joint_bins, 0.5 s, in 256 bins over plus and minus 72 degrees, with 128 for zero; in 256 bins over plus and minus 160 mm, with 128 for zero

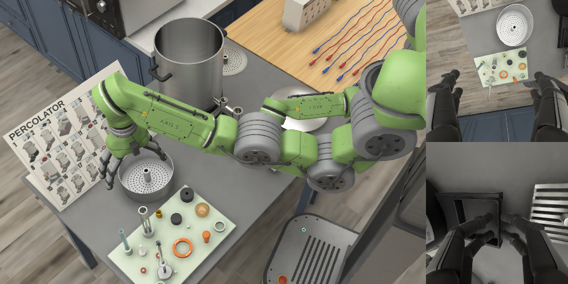R joints -34 -27 47 68 138 90 25, 429 -40 32, 33 -8 -94, -91 25 -34, 12, tips 19 -14 146, 18 14 147, -18 14 147, -18 -13 146. L joints 19 22 74 19 65 -154 107, 571 371 350, 0 0 -100, -48 -88 0, 126, tips 18 74 147, 18 -74 147, -18 -74 147, -18 74 147. Torso joints 822. Base. Camera 137 813 1256, 26 -53 -81, -89 -45 1

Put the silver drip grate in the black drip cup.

130 114 136 141 125 136 120 24 128 128 128 128 128 128 128 128 128 128 127 128 128 128 128 128 128 128 128 255 128 128 128 128 128 128 128 128 128 128 128 128 128 128 128 128
